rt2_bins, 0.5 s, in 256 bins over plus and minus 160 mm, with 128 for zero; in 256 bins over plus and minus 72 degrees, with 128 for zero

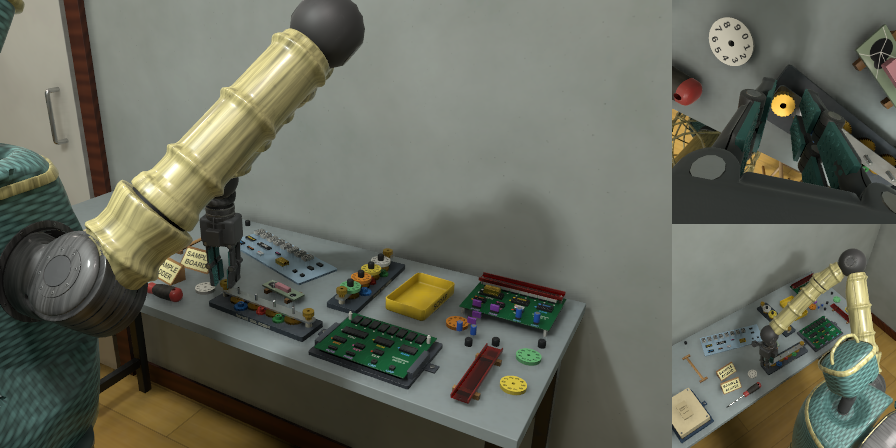R 540 -94 67, 1 1 -100, 23 -97 -1, 28. Base. Camera -483 -908 715, 82 43 -38, 46 -89 0

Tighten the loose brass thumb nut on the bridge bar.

0 129 128 127 128 128 231 192 128 128 128
